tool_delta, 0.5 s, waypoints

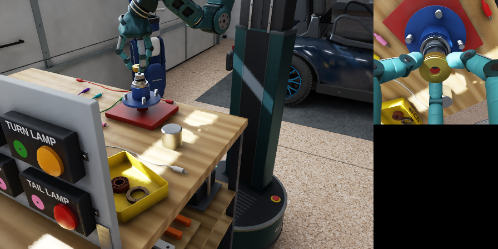R -151 296 911, 0 100 0, 99 0 -11, 33, tips 0 -25 151, 21 12 151, -21 12 151. Base. Camera 1308, 0 49 87, 100 0 0

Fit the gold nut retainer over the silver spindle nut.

R500500523500500500485t500515493i480488489m520489489 B500500500
